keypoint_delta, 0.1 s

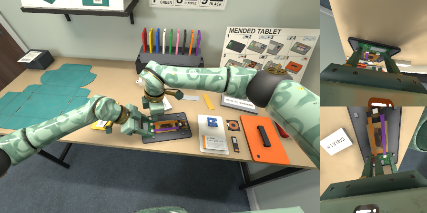R -22 474 325, -3 100 -1, 20 0 -98, 9. L -52 513 300, 66 74 10, -14 0 99, 64. Base. Head -4 52. Camera 536, 0 78 62, 100 0 0

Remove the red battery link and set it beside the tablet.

R500504553482498484483498502 L501508499497502501497502501 E500500
